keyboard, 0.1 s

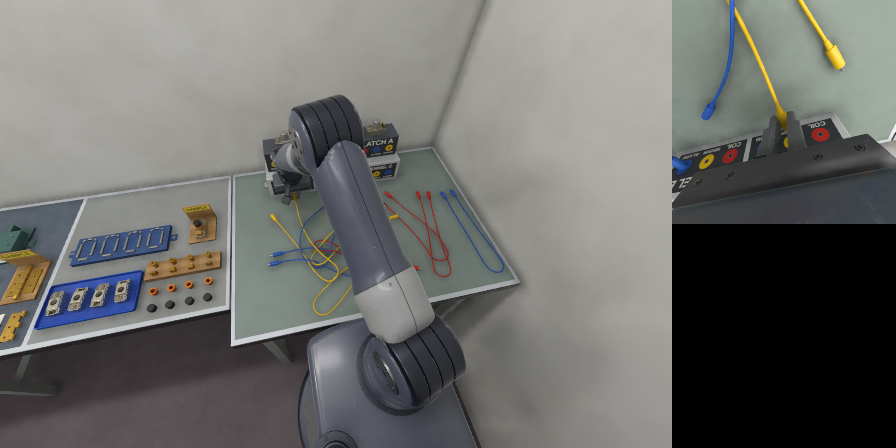R -142 703 614, -6 97 25, -98 0 -21, 11. Base. Camera 753, 0 82 57, 100 0 0

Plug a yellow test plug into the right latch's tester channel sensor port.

> x11
